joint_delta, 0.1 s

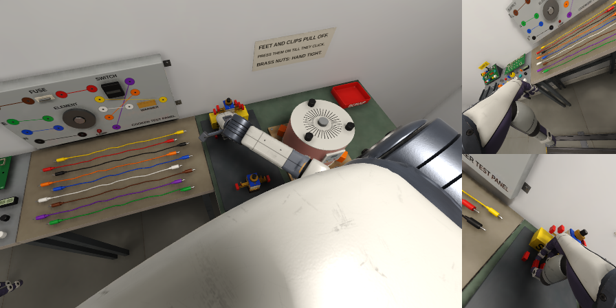R joints 3 25 -19 93 -4 -55 45, 536 -293 811, 10 -3 -99, 95 -29 10, 5, tips 15 31 124, 15 60 125, 7 44 66, -9 40 59, -21 39 54. L joints 45 97 -99 132 -2 -36 91, 319 380 932, 0 0 -100, -100 0 0, 96, tips 15 12 123, 21 -106 124, 4 -106 125, -13 -107 122, -28 -104 102. Torso joints 832. Base. Head -34 60. Camera 106 -37 1527, 41 -28 -87, -56 -83 0

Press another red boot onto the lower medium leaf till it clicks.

R448522513576502474509495t502521492i503481492m500500497r500501498l500500499 L500502500502499500501500 B500500500 E499499
